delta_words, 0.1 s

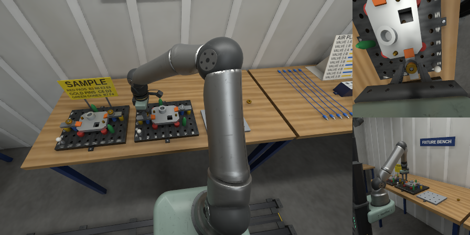R -161 571 486, 0 100 0, 2 0 -100, 38. Base. Camera 666, 0 78 63, 100 0 0

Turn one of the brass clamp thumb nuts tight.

R ccw 27 B500500500
